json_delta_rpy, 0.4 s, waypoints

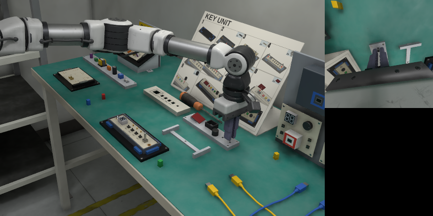R 767 -370 40, 1 0 -100, -100 0 -1, 8. Base. Camera 101 -936 602, 52 70 -49, 81 -59 2

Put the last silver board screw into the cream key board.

{"arm": {"position": {"x": -126.3, "y": 68.7, "z": 25.0}, "rotation": {"roll": -0.1, "pitch": 0.1, "yaw": 0.0}, "grip": 0.00}, "base": {"forward": 0.0, "left": 0.1, "turn_left": 0.0}}
